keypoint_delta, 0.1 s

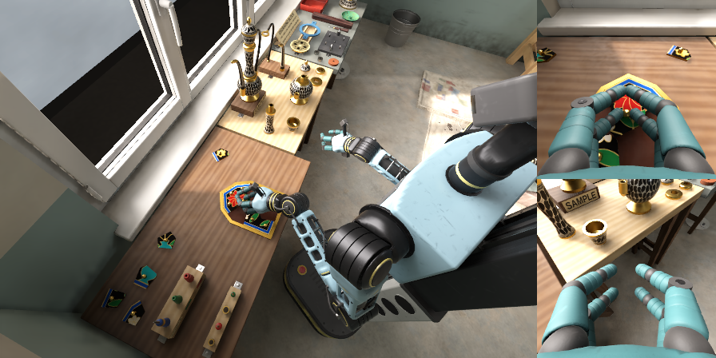R 288 801 656, -35 62 71, 90 2 43, 23, tips 19 -20 131, 19 20 131, -19 20 131, -19 -20 131. L -46 808 381, -74 57 35, 42 -1 91, 0, tips 19 5 131, 19 -8 130, -19 -12 131, -19 12 131. Base. Camera 869, 5 87 49, 100 -6 0

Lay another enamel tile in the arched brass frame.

R500500500496500498504500502t500500500i500499500m500500500r500500500 L502514500499501497500501496t500499499i500503499m500506498r500494498 B500500500
